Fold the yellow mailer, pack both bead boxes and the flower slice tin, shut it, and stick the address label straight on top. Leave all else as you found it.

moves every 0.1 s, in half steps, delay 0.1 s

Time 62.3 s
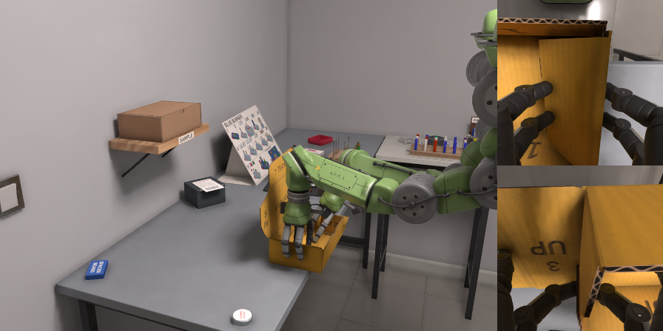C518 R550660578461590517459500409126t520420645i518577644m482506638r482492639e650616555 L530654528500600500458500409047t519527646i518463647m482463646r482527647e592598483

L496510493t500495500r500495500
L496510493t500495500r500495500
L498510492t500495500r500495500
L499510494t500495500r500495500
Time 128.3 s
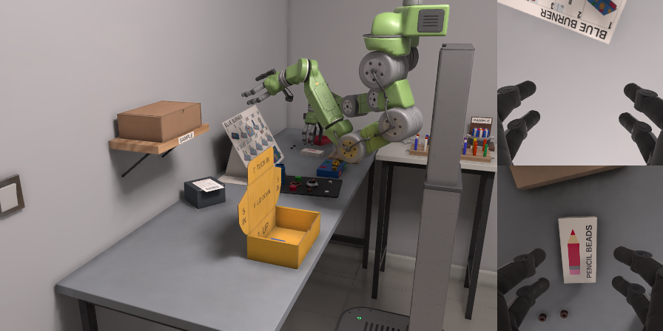C518 R576651794500600500446500416072t519456647i518543647m482544646r482456647e612593726 L503565676431535564451542424092t518554647i518446646m482446647r482553647e584600601

R500546496t500507500i500491500m500491500r500509500
R500538496t500499500i500503500m500502500r500498500
R501522497i500503500m500502500
R501506497t500497500
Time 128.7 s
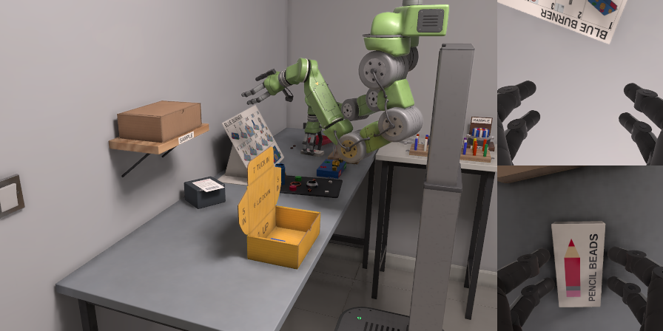C518 R576661794500600500446500416062t519460646i518538646m482539646r482462647e612595726 L503565676431535564451542424092t518554647i518446646m482446647r482553647e584600601

R501498497500498500500
hold
hold
hold
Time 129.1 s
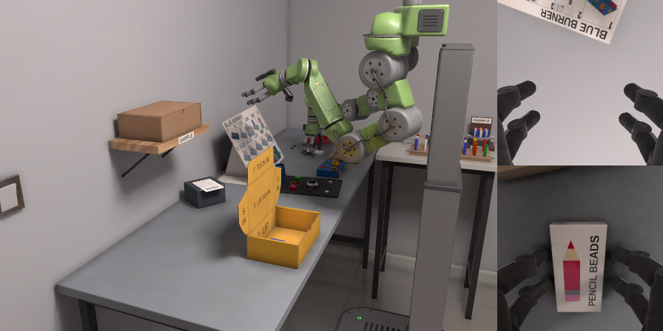C518 R576661794500600500447500415067t519458646i518541646m482541646r482459646e612595726 L503565676431535564451542424092t518554647i518446646m482446647r482553647e584600601

hold
hold
R501496497
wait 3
Rt500506500i500494500m500494500r500506500
Rt500511500i500489500m500489500r500511500
Rt500512500i500488500m500488500r500512500
Rt500501500i500498500m500498500r500502500
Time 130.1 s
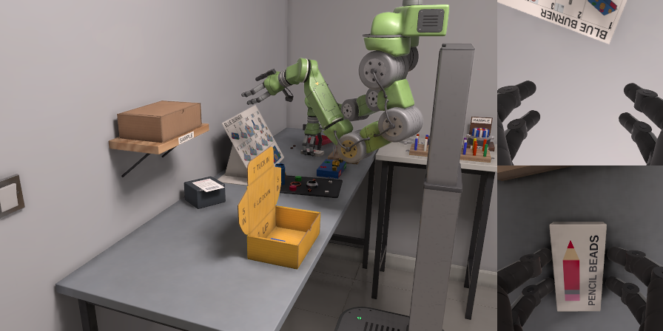C518 R576661794500600500447500415050t519467647i518533646m482533647r482467647e612595726 L503565676431535564451542424092t518554647i518446646m482446647r482553647e584600601

Rt500503499i500494499m500494499r500506499
Rt500505498i500492498m500492498r500508498
Rt500507499i500491498m500491498r500509498
hold
Ri500492499m500492499
Rt500505499
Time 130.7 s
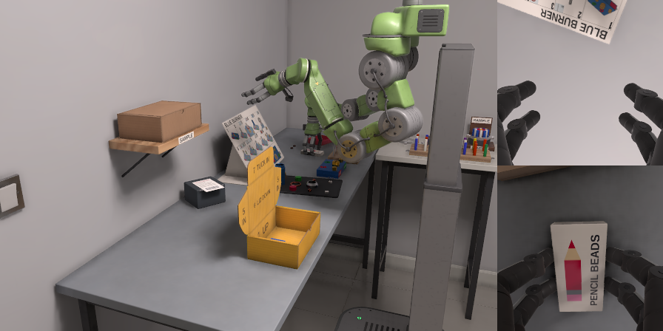C518 R576661794500600500447500415048t519468646i518532646m482532646r482468646e612595726 L503565676431535564451542424092t518554647i518446646m482446647r482553647e584600601

hold
R503486496
R503464496
R501446497
R501434497
